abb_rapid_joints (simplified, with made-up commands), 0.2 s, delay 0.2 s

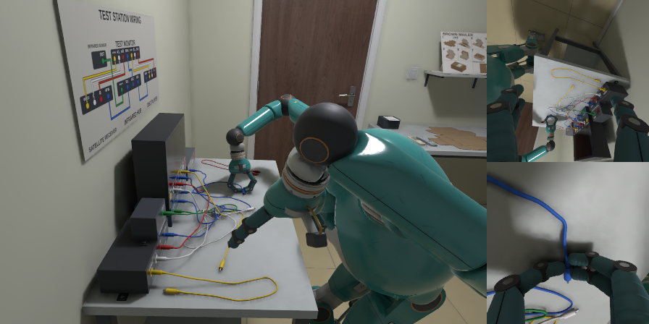R joints 98 95 -84 116 108 -71 -153, 400 -314 3, -18 17 -97, -97 -21 15, 4, tips 0 -12 128, 12 8 130, -12 10 130. L joints 144 123 -84 109 -48 102 44, 350 386 298, 12 -41 -90, 96 26 1, 126, tips 0 75 145, 12 -74 147, -12 -74 147. Torso joints 382. Base. Camera 418 820 613, -1 -92 -38, -100 0 4
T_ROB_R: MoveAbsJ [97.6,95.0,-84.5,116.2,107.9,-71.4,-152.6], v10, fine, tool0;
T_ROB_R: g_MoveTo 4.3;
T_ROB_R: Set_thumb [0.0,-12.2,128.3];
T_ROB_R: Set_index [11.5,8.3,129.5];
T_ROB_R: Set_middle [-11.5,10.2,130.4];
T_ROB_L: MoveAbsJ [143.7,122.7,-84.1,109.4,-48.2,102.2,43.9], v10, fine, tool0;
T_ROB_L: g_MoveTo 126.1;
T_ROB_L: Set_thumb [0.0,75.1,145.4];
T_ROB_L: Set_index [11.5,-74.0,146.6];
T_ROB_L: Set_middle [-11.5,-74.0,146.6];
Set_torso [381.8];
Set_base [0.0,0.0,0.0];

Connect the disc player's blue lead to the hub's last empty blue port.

T_ROB_R: MoveAbsJ [99.3,96.4,-82.6,116.7,110.0,-74.5,-152.4], v60, fine, tool0;
T_ROB_R: g_MoveTo 0.0;
T_ROB_R: Set_thumb [0.0,-4.2,124.3];
T_ROB_R: Set_index [11.5,1.3,126.6];
T_ROB_R: Set_middle [-11.5,1.2,126.4];
